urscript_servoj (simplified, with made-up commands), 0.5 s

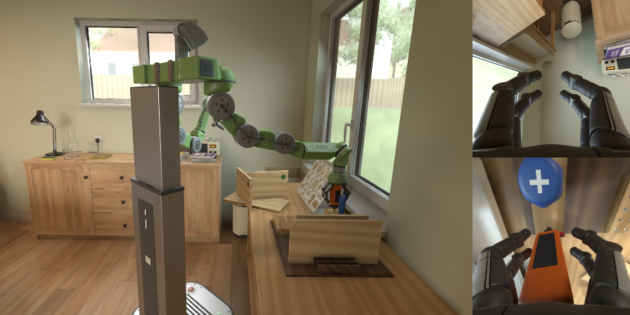R joints 33 42 24 21 39 -105 -136, 590 -500 883, 7 7 -100, -71 70 0, 64, tips 19 -40 146, 18 40 146, -18 41 146, -18 -41 146. L joints 18 8 46 94 46 -121 -51, 626 348 1182, 75 16 -64, -20 98 0, 30, tips 18 23 146, 18 -23 147, -18 -23 147, -18 23 147. Torso joints 756. Base. Camera -683 -1067 1362, 69 69 -20, 71 -70 1
right: servoj([0.5775, 0.7381, 0.4254, 0.3664, 0.6726, -1.8278, -2.3739])
right: rq_move(125)
right: set_thumb([0.019, -0.040, 0.146])
right: set_index([0.018, 0.040, 0.146])
right: set_middle([-0.018, 0.041, 0.146])
right: set_ring([-0.018, -0.041, 0.146])
left: servoj([0.3082, 0.1353, 0.8083, 1.6402, 0.8094, -2.1189, -0.8960])
left: rq_move(194)
left: set_thumb([0.018, 0.023, 0.146])
left: set_index([0.018, -0.023, 0.147])
left: set_middle([-0.018, -0.023, 0.147])
left: set_ring([-0.018, 0.023, 0.147])
set_torso([0.756])
set_base([0.000, 0.000, 0.0000])

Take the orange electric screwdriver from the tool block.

right: servoj([0.5764, 0.7316, 0.4359, 0.3681, 0.6759, -1.8351, -2.3683])
right: rq_move(126)
right: set_thumb([0.019, -0.041, 0.146])
right: set_index([0.018, 0.041, 0.147])
right: set_middle([-0.018, 0.041, 0.147])
left: servoj([0.3083, 0.1352, 0.8080, 1.6406, 0.8090, -2.1180, -0.8965])
left: set_thumb([0.019, 0.023, 0.146])
left: set_ring([-0.018, 0.024, 0.146])
set_base([0.000, 0.000, 0.0002])
